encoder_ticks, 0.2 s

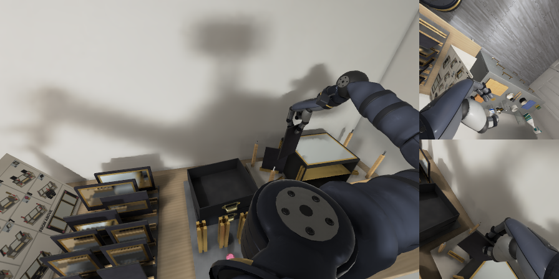R joints 94 138 -82 87 105 -68 -30, 120 -735 308, 0 1 -100, 92 -39 0, 0, tips 15 39 125, 23 56 125, 6 54 126, -10 42 56, -22 41 51. L joints 119 28 -114 96 69 -79 -85, 659 197 415, 89 44 -14, 12 6 99, 36, tips 15 -21 124, 24 -73 125, 7 -72 125, -10 -40 66, -21 -39 59. Torso joints 759. Base. Head -60 36. Camera 95 -76 686, 41 -70 -59, -86 -51 0
3113,3615,1118,3043,3244,1272,1709,0,15,39,125,23,56,125,6,54,126,-10,42,56,-22,41,51,3400,2362,751,3135,2830,1144,1086,36,15,-21,124,24,-73,125,7,-72,125,-10,-40,66,-21,-39,59,759,0,0,2048,1371,2458

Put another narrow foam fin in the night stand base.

3150,3625,1037,3054,3214,1336,1705,0,14,49,122,23,51,124,5,48,123,-10,43,56,-21,41,51,3399,2361,751,3135,2831,1143,1086,36,15,-21,124,24,-73,125,7,-72,125,-10,-40,66,-22,-39,58,759,0,0,2048,1371,2458
